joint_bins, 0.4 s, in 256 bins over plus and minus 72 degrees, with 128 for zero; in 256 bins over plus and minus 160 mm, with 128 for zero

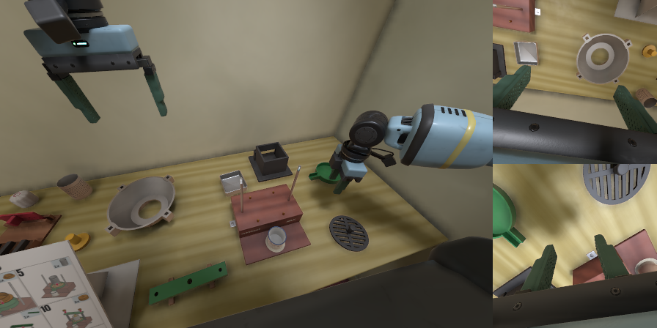R joints 127 68 -111 109 91 -78 -30, 457 -375 143, -1 1 -100, -94 34 1, 51. L joints 151 26 -102 82 -59 99 -125, 510 139 425, 0 0 -100, 0 100 0, 110. Torso joints 421. Base. Head -12 45. Camera 186 -17 571, 69 -15 -71, -21 -98 0

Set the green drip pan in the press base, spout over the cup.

119 107 128 82 137 135 72 119 128 128 128 128 128 128 128 255 128 128 128 128 128 128
